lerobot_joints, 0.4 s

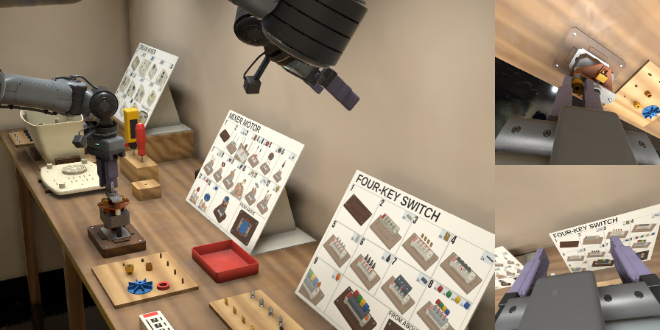R joints 28 62 -46 132 -56 -71 136, 471 -281 476, 74 -15 -65, -28 -95 -9, 94. L joints -3 9 19 80 -41 -76 28, 376 380 154, 1 0 -100, 12 -99 0, 19. Torso joints 754. Base. Camera -417 -1061 720, 63 72 -31, 75 -66 0
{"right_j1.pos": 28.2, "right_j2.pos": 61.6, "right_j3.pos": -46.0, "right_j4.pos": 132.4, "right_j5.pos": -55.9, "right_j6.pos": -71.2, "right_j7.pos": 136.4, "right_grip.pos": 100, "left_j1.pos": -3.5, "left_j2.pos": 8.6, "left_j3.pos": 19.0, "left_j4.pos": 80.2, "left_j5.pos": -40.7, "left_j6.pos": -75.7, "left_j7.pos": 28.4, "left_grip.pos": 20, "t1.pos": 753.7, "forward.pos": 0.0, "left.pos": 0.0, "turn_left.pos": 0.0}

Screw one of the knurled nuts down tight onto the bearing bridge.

{"right_j1.pos": 28.2, "right_j2.pos": 61.7, "right_j3.pos": -45.9, "right_j4.pos": 132.4, "right_j5.pos": -56.0, "right_j6.pos": -71.1, "right_j7.pos": 136.4, "right_grip.pos": 100, "left_j1.pos": -1.1, "left_j2.pos": 19.2, "left_j3.pos": 8.7, "left_j4.pos": 76.0, "left_j5.pos": -58.3, "left_j6.pos": -67.2, "left_j7.pos": 4.1, "left_grip.pos": 0, "t1.pos": 753.7, "forward.pos": 0.0, "left.pos": 0.0, "turn_left.pos": 0.0}
